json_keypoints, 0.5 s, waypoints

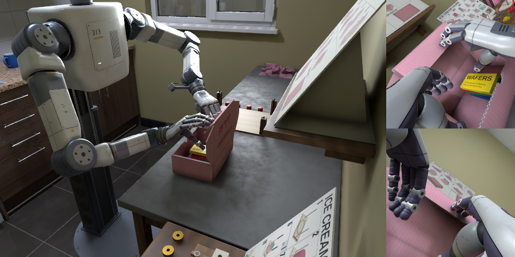R 497 7 130, 96 5 -26, 26 1 96, 96, tips 15 -12 123, 21 104 125, 4 108 125, -13 106 121, -28 105 102. L 456 119 104, 28 -24 -93, -71 60 -37, 66, tips 15 -7 124, 20 -87 126, 4 -88 126, -12 -88 122, -27 -90 109. Base. Camera 815 -773 602, -38 80 -47, 91 41 -2
{"right": {"points": [381.1, 0.8, 161.8, 481.4, 6.5, 74.3, 511.9, 7.9, 186.2], "thumb": [15.2, -12.2, 123.0], "index": [21.4, 103.8, 124.6], "middle": [3.7, 108.0, 124.7], "ring": [-12.6, 106.4, 121.5], "little": [-27.8, 104.9, 101.9]}, "left": {"points": [422.0, 147.7, 215.7, 425.5, 145.0, 88.4, 486.3, 93.7, 119.9], "thumb": [15.0, -6.6, 123.5], "index": [20.5, -86.7, 125.8], "middle": [3.8, -87.5, 125.5], "ring": [-12.4, -87.8, 122.0], "little": [-27.3, -89.7, 109.0]}, "base": [0.0, 0.0, 0.000]}

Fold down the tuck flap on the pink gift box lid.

{"right": {"points": [385.8, 0.6, 163.1, 482.2, 6.0, 71.1, 517.6, 7.8, 181.6], "thumb": [14.8, -12.7, 122.2], "index": [20.5, 100.4, 126.0], "middle": [4.7, 106.0, 125.7], "ring": [-12.5, 106.9, 121.7], "little": [-27.8, 104.9, 102.1]}, "left": {"points": [422.1, 148.5, 209.1, 423.9, 146.5, 80.9, 488.5, 92.6, 114.8], "thumb": [18.9, -1.9, 123.7], "index": [20.5, -86.8, 125.8], "middle": [3.8, -87.9, 125.5], "ring": [-12.5, -87.6, 122.0], "little": [-27.2, -89.7, 109.3]}, "base": [0.0, 0.1, 0.000]}
